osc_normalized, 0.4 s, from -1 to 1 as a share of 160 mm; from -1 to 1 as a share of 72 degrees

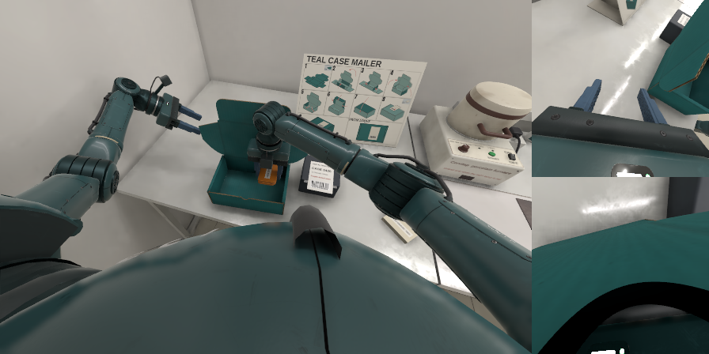R 470 73 844, -1 0 -100, 0 -100 0, 55. L 597 345 898, 29 -71 -64, -93 -37 -1, 65. Base. Head 11 54. Camera 101 13 1340, 58 11 -81, 18 -98 0

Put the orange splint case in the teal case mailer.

[-0.005, 0.003, -0.353, -0.002, 0.004, 0.000, -0.19, 0.000, 0.000, 0.000, 0.000, 0.000, 0.000, -0.18, 0.000, 0.000, 0.000, 0.000, 0.000]
